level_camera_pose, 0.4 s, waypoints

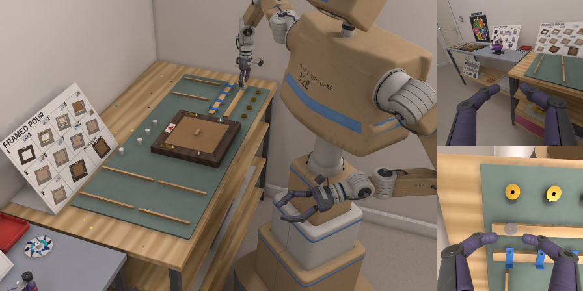R 127 1091 1901, 0 100 0, -34 0 -94, 37, tips 0 -27 130, 0 27 131. L 194 967 947, -95 27 -17, -17 0 98, 34, tips 0 25 146, 0 -25 146. Base. Camera 1937, 0 61 79, 100 -1 0
R532773725500600500466500406037t500500500i500500500 L549742487405527483483500598034t500500500i500500500 B500500500

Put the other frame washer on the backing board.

R532779725500600500466500406038t500499500
